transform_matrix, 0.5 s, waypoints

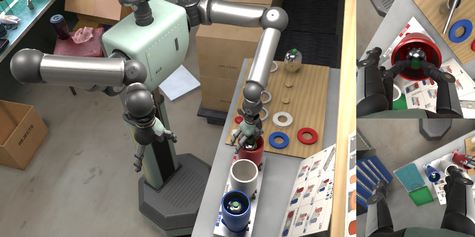R 383 -351 1367, -1 0 -100, 0 100 0, 126, tips 0 -75 145, 23 74 147, 0 74 147, -23 74 147. L 474 83 1000, -1 0 -100, 47 88 0, 14, tips 0 17 144, 23 -78 145, 0 -15 146, -23 -78 145. Base. Camera 950 -730 2300, -48 43 -76, 76 64 -12
right matrix: -1.000 0.000 -0.010 0.383 0.000 1.000 -0.003 -0.351 0.010 -0.003 -1.000 1.367; gripper: 0.126; thumb: 0.000 -0.075 0.145; index: 0.023 0.074 0.147; middle: 0.000 0.074 0.147; ring: -0.023 0.074 0.147
left matrix: -0.880 0.474 -0.005 0.474 0.474 0.880 -0.001 0.083 0.004 -0.004 -1.000 1.000; gripper: 0.014; thumb: 0.000 0.017 0.144; index: 0.023 -0.078 0.145; middle: 0.000 -0.015 0.146; ring: -0.023 -0.078 0.145
base: 0.000 0.000 0.000

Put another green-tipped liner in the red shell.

right matrix: -1.000 0.001 -0.002 0.384 0.001 1.000 0.000 -0.351 0.002 0.000 -1.000 1.367
left matrix: -0.881 0.474 -0.005 0.474 0.474 0.881 -0.002 0.083 0.003 -0.004 -1.000 0.994; gripper: 0.000; thumb: 0.000 -0.008 0.131; index: 0.023 -0.077 0.145; middle: 0.000 0.022 0.123
base: 0.000 -0.001 0.000
